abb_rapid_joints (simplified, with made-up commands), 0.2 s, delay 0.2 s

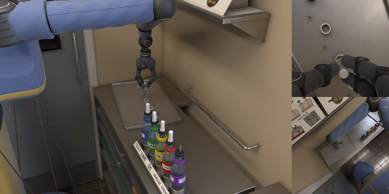R joints 96 11 -115 98 -65 2 29, 715 68 143, 1 1 -100, -83 56 0, 1, tips 0 -13 176, 15 10 178, -15 12 178. Torso joints 906. Base. Camera 196 -1327 919, 30 81 -50, 94 -35 0
MoveAbsJ [95.7,11.5,-115.4,97.5,-65.0,1.8,29.1], v10, fine, tool0;
g_MoveTo 1.3;
Set_thumb [0.0,-12.8,176.0];
Set_index [15.2,9.9,177.6];
Set_middle [-15.2,12.2,177.7];
Set_torso [906.0];
Set_base [0.0,0.0,0.0];

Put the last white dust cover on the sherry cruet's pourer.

MoveAbsJ [99.6,21.2,-116.9,106.1,-65.1,2.4,26.3], v300, fine, tool0;
g_MoveTo 0.0;
Set_thumb [0.0,-7.1,173.8];
Set_index [15.2,5.3,175.9];
Set_middle [-15.2,6.7,175.8];
Set_torso [904.3];
Set_base [-0.1,-0.1,0.0];
